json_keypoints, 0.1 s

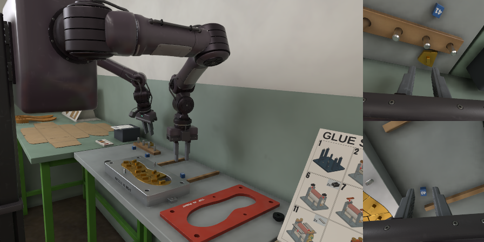R 482 -22 71, 0 0 -100, 95 -32 0, 31. L 572 371 81, 29 15 -94, -23 97 8, 28. Base. Camera -118 -775 399, 61 77 -19, 79 -61 3
{"right": {"points": [481.5, -21.7, 191.3, 457.4, -14.1, 71.2, 505.9, -30.3, 71.3]}, "left": {"points": [536.8, 353.4, 194.6, 566.5, 394.8, 83.4, 577.5, 348.0, 79.3]}, "base": [0.0, 0.0, 0.000]}

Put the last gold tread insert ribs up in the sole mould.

{"right": {"points": [481.3, -22.0, 191.2, 457.2, -14.4, 71.2, 505.8, -30.6, 71.3]}, "left": {"points": [548.2, 377.6, 191.8, 581.0, 415.2, 80.1, 596.2, 369.4, 79.5]}, "base": [0.2, -0.1, 0.000]}
